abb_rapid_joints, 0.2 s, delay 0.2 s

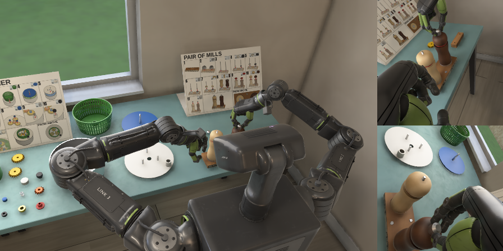R joints 80 60 -66 95 97 -71 -19, 512 -255 181, -1 -1 -100, 62 79 -1, 6, tips 13 36 123, 24 60 125, 6 56 123, -10 42 56, -22 42 51. L joints 103 38 -91 120 93 -49 48, 370 -26 218, -28 -28 -92, -71 70 0, 13, tips 18 -27 107, 17 -67 108, 6 -44 74, -10 -40 66, -22 -39 59. Torso joints 368. Base. Camera -336 341 1079, 68 -29 -67, -34 -94 6
T_ROB_R: MoveAbsJ [79.5,59.9,-66.0,95.4,97.3,-70.6,-18.7], vmax, fine, tool0;
T_ROB_R: g_MoveTo 6.5;
T_ROB_R: Set_thumb [12.6,36.4,123.2];
T_ROB_R: Set_index [24.1,60.1,125.1];
T_ROB_R: Set_middle [5.5,55.6,123.1];
T_ROB_R: Set_ring [-10.4,42.1,56.4];
T_ROB_R: Set_little [-21.8,41.6,51.0];
T_ROB_L: MoveAbsJ [102.5,38.0,-90.7,119.8,93.1,-49.4,48.5], vmax, fine, tool0;
T_ROB_L: g_MoveTo 13.0;
T_ROB_L: Set_thumb [17.6,-27.2,106.5];
T_ROB_L: Set_index [17.3,-66.5,107.6];
T_ROB_L: Set_middle [6.2,-43.7,74.1];
T_ROB_L: Set_ring [-9.6,-39.9,66.1];
T_ROB_L: Set_little [-21.5,-38.8,59.5];
Set_torso [367.8];
Set_base [0.0,0.0,0.0];

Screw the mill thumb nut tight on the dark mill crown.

T_ROB_R: MoveAbsJ [80.3,60.3,-68.6,111.0,65.9,-76.2,42.2], vmax, fine, tool0;
T_ROB_R: g_MoveTo 0.0;
T_ROB_R: Set_thumb [18.8,50.8,118.5];
T_ROB_R: Set_index [21.8,49.3,121.4];
T_ROB_R: Set_middle [6.2,52.7,122.4];
T_ROB_R: Set_ring [-10.6,42.3,56.4];
T_ROB_R: Set_little [-21.2,40.9,51.3];
T_ROB_L: MoveAbsJ [102.5,38.0,-90.7,119.6,93.2,-49.5,48.3], vmax, fine, tool0;
T_ROB_L: g_MoveTo 12.8;
T_ROB_L: Set_thumb [16.9,-27.2,105.7];
T_ROB_L: Set_index [16.8,-66.5,107.5];
T_ROB_L: Set_middle [6.1,-43.8,74.2];
T_ROB_L: Set_ring [-9.7,-39.8,66.1];
T_ROB_L: Set_little [-21.3,-38.7,59.5];
Set_base [0.0,0.1,0.0];
